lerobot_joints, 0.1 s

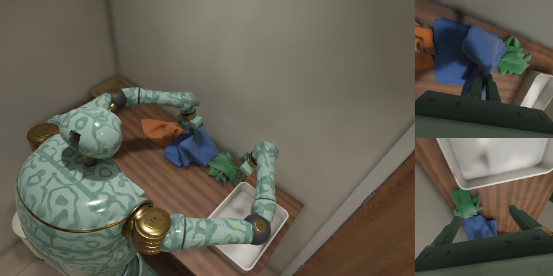R joints 84 50 -71 84 131 -106 -24, 546 -270 215, 0 34 -94, -100 0 0, 108. L joints 93 10 -94 56 121 -81 68, 616 26 155, 8 -28 -96, 0 -96 28, 9. Torso joints 319. Base. Camera -182 -524 1249, 57 34 -75, 61 -79 10
{"right_j1.pos": 84.4, "right_j2.pos": 50.2, "right_j3.pos": -70.7, "right_j4.pos": 83.6, "right_j5.pos": 130.6, "right_j6.pos": -105.9, "right_j7.pos": -24.4, "right_grip.pos": 98, "left_j1.pos": 92.9, "left_j2.pos": 10.4, "left_j3.pos": -94.4, "left_j4.pos": 56.0, "left_j5.pos": 120.7, "left_j6.pos": -80.9, "left_j7.pos": 67.6, "left_grip.pos": 8, "t1.pos": 319.3, "forward.pos": 0.0, "left.pos": 0.0, "turn_left.pos": 0.0}

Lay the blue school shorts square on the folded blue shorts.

{"right_j1.pos": 84.4, "right_j2.pos": 50.2, "right_j3.pos": -70.7, "right_j4.pos": 83.6, "right_j5.pos": 130.6, "right_j6.pos": -105.9, "right_j7.pos": -24.4, "right_grip.pos": 98, "left_j1.pos": 91.6, "left_j2.pos": 13.3, "left_j3.pos": -93.5, "left_j4.pos": 57.9, "left_j5.pos": 120.3, "left_j6.pos": -79.4, "left_j7.pos": 65.9, "left_grip.pos": 5, "t1.pos": 319.3, "forward.pos": 0.0, "left.pos": -0.2, "turn_left.pos": 0.0}
